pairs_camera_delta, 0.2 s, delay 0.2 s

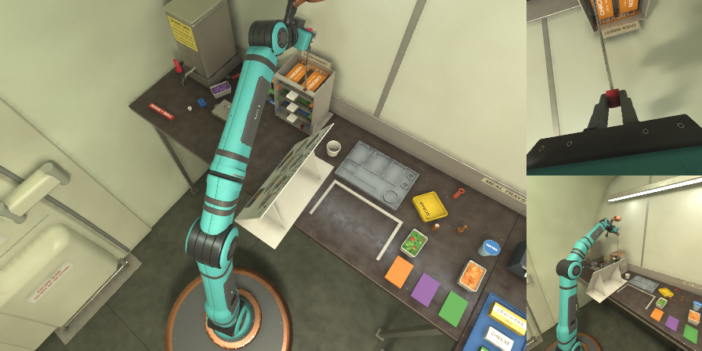R 141 -438 981, 57 -38 72, -78 -53 34, 20. Base. Camera 2041, -6 -47 -88

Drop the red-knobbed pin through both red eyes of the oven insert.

position x=+3 y=+26 z=+49 grip=-20
